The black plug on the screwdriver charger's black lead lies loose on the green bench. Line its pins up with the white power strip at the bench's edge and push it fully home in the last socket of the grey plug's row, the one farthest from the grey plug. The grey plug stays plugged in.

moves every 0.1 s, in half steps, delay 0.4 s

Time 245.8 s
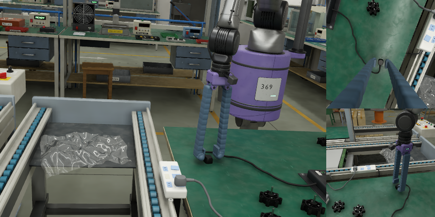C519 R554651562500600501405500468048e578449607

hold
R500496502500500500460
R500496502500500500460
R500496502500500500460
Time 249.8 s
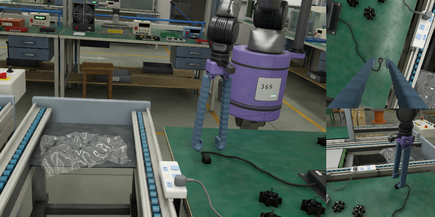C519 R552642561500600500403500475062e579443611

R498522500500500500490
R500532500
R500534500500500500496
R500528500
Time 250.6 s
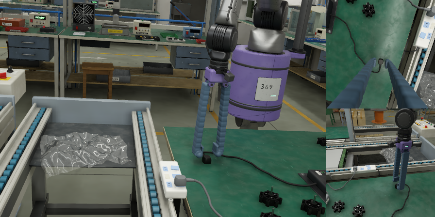C519 R552649561501600501403501475048e578448608

hold
hold
R500496500498498500460
R500496500498498500460
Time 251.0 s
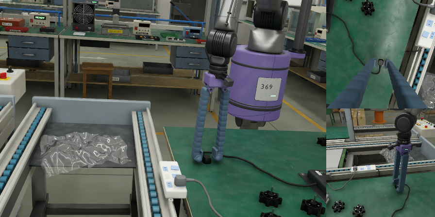C519 R552653561500600500403500475048e577451606

R500498502500500500460
R500498502500500500472
hold
hold
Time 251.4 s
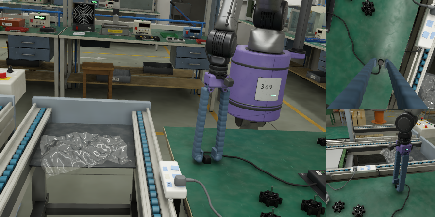C519 R552653561500600500404500474035e577451607

hold
hold
hold
hold
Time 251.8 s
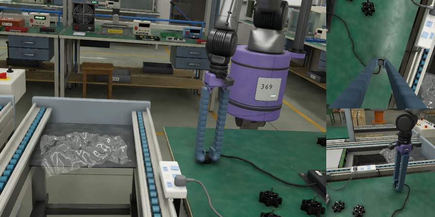C519 R552652561500600499403500474025e577450607

R502488500
R502470493500504500500
R502448477500520500500
R498434459500538500500
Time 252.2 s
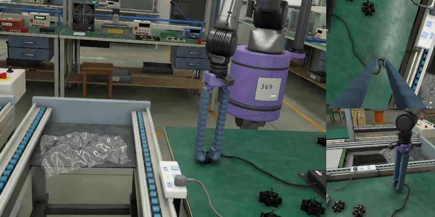C519 R552652561500600500403500474025e577450607

R491432440502556500500
R489450449502552500500
R493478473500526500500
hold
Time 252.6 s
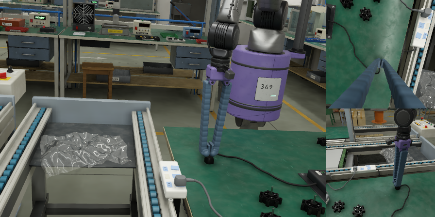C519 R552644557500600500401500484000e579447609

hold
R502496508500492500511
R506498517500484500531
R510500531500476500500
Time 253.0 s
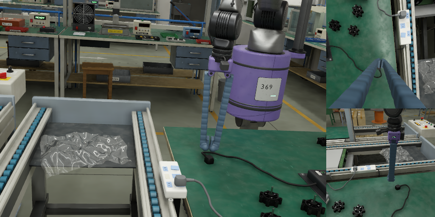C519 R551636549500600501401500513000e581445608

R510502541500470500531
R511508545500466500500
R513514542500466500515
R510520531500466500500
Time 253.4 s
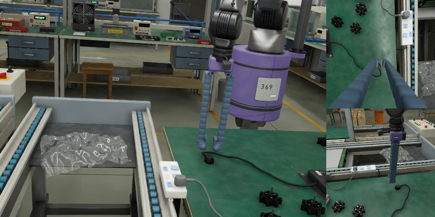C519 R552636551500600501400500504031e582444609

R506520517500468500500
R502516508502474500500
R501510504502482500500
R500504502500490498500
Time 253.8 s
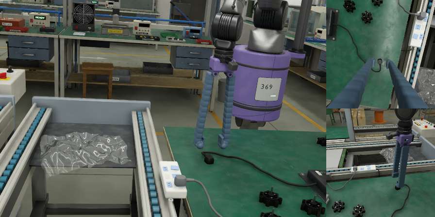C519 R554639560499600500402499479061e582441612

hold
hold
hold
R500510500500500502497
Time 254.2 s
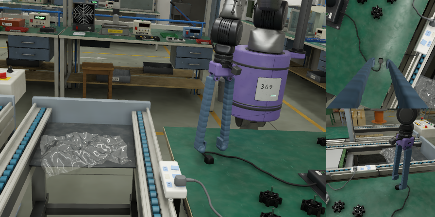C519 R555643561500600500408500462061e581443610

R498522499500500502490
R499532496
R500534498500500500496
R500530502
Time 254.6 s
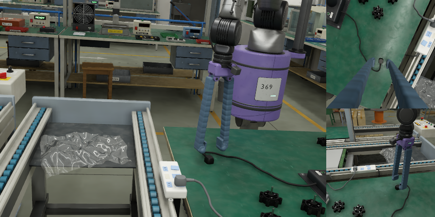C519 R555643561500600500408500462061e580443611

R500522500498500500500
R500514502
R499508502
R499502502
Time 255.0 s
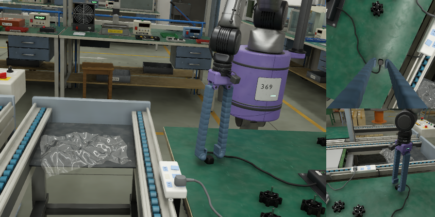C519 R555651561500600501408500461047e579449607

hold
R500498502
R500498500500500500460
R500498500500500500460
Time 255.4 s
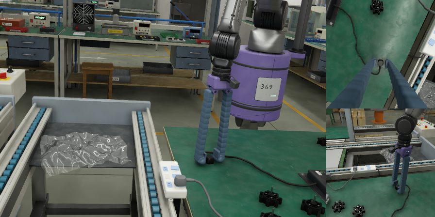C519 R555654561500600500408500461048e578451605

R500498500500500500460
hold
hold
hold
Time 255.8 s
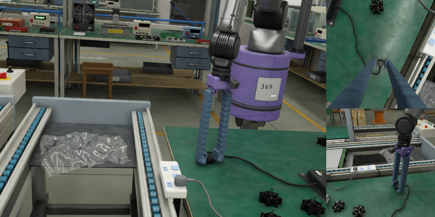C519 R555654561500600500408500462031e578452605

R502484500
R502466493500504500500
R502444477500520500500
R498430459500540500500
R491430440500558500500
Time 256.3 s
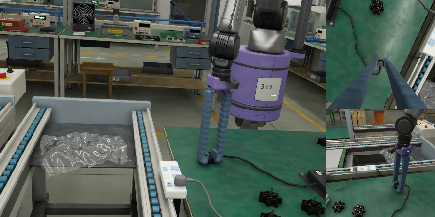C519 R555654561500600500408500461028e578452605

R484440430500570500500
R474450422500576498500
R468456415498580499500
R460468415496582501500
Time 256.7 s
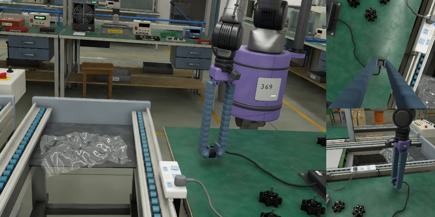C519 R555643556499600500403499477028e582446608

R456478416496582501500
R450484418496584501500
R443492424494582501500
R444498434495582503500
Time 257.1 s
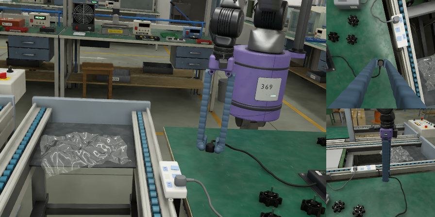C519 R548631536500600502408500539028e582451604

R450502449495582503500
R460504463497576503500
R473504476496562501500
R484502487496542501500
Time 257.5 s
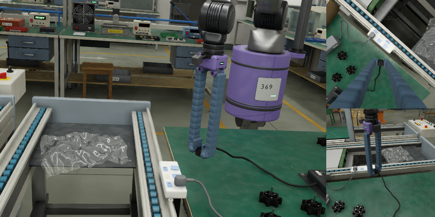C519 R539629521501600502442499582028e578462599

R493498496497520503500
hold
R500496502500500500500
hold
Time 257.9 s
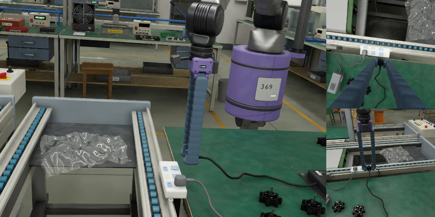C519 R530631512501600501494499600028e573473596

hold
R494498501
R486498502
R478500502
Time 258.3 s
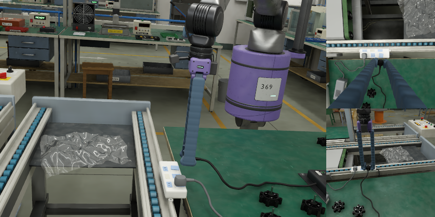C519 R529631511499600500503500600028e573472596

R476502502
R476504502
R475504500498500500500
R478508502
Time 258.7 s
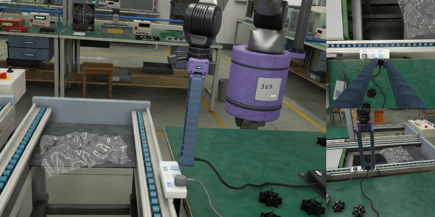C519 R527631511500600500502500600028e572474596

R484512502
R490512501
R496510501
R499508502
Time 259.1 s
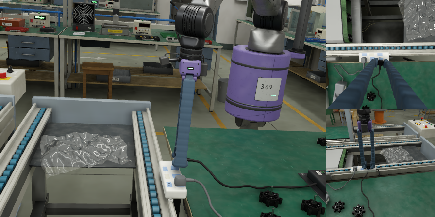C519 R522632511500600500502500600028e569477596

R500508502
R500512502
R500518502
R500524502
